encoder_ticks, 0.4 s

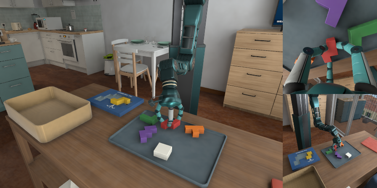R joints 23 10 97 20 -72 150, 477 -131 31, 0 0 -100, -99 -11 0, 48, tips 0 -13 152, 24 14 153, -48 28 153. Torso joints 695. Base. Camera 1151 -173 475, -90 -10 -42, -10 99 -2
2312,2161,3150,2271,1233,3758,48,0,-13,152,24,14,153,-48,28,153,695,0,0,2048

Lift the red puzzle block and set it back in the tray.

2311,2173,3197,2264,1178,3780,33,0,0,146,5,3,145,-34,20,152,695,0,0,2048
